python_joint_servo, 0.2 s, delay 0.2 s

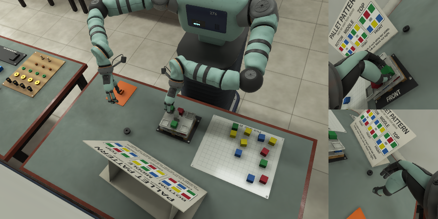R joints 66 76 -54 105 94 -60 46, 560 -250 149, -5 14 -99, 94 33 0, 38, tips 12 13 105, 18 64 105, 3 64 105. L joints 83 28 -77 106 75 -111 134, 483 -27 75, 0 -1 -100, -100 -5 0, 20, tips 13 -24 104, 19 -56 105, 4 -57 105. Torso joints 206. Base. Camera 1024 313 1008, -46 -32 -83, -43 89 -11
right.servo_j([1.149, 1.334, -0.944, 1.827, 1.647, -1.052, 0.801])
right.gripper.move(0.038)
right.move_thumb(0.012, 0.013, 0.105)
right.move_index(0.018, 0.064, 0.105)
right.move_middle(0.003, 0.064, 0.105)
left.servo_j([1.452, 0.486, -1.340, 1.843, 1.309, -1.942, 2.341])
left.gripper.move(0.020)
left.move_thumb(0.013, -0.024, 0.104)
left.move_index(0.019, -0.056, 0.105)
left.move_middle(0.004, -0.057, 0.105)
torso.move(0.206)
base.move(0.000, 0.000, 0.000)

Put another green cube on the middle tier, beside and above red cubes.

right.gripper.move(0.039)
right.move_thumb(0.013, 0.013, 0.105)
right.move_index(0.018, 0.065, 0.105)
left.servo_j([1.441, 0.505, -1.337, 1.866, 1.282, -1.904, 2.278])
left.gripper.move(0.004)
left.move_thumb(0.016, -0.045, 0.097)
left.move_index(0.017, -0.043, 0.101)
left.move_middle(0.004, -0.050, 0.103)
